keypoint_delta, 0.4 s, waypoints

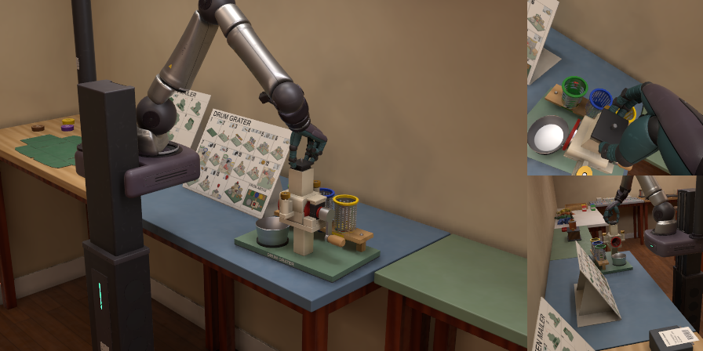R 102 592 1845, -13 98 13, 70 0 71, 45, tips 16 16 124, 24 76 125, 6 76 126, -10 43 56, -22 42 51. Base. Camera 1759, 0 32 95, 100 0 0

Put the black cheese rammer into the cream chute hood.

R500511500511501510490501489t501523496i499488498m500489497r500500500l501499501 B500500500
